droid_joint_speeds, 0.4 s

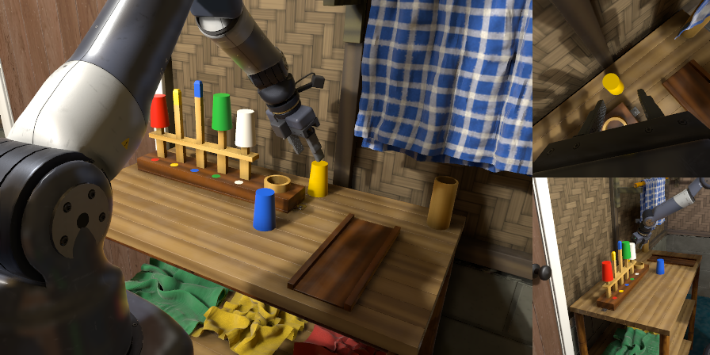R joints -9 56 63 -29 40 50, 718 32 123, 44 -24 -86, -40 -92 6, 59. Torso joints 503. Base. Camera -135 -358 466, 79 46 -40, 51 -86 2

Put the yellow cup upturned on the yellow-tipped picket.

[0.08, 0.32, -0.51, 0.21, 0.10, -0.14, 0.46, 0.000, 0.000, 0.000, 0.000]
